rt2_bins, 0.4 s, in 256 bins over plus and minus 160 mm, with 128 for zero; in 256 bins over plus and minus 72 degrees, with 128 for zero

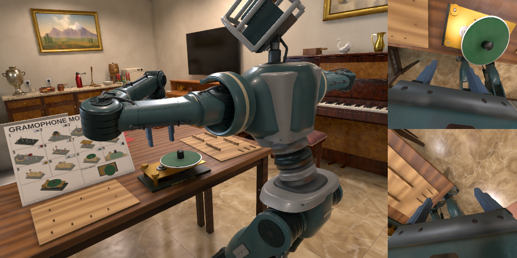R 268 -370 974, -1 0 -100, -57 -82 0, 101. L 279 292 997, 0 -1 -100, -9 -100 1, 70. Base. Camera -441 705 1272, 76 -59 -28, -63 -78 -6

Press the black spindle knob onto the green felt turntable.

1 128 128 128 128 128 128 22 128 128 128 128 128 128 92 128 128 128
